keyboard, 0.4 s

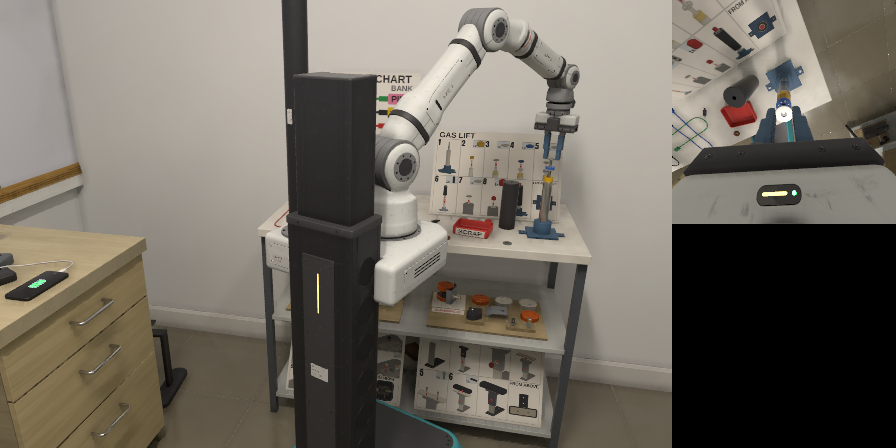R 636 356 1577, -1 100 0, 80 1 -60, 23. Base. Camera 606, 0 34 94, 100 0 0

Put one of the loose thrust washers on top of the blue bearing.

> f8 x23
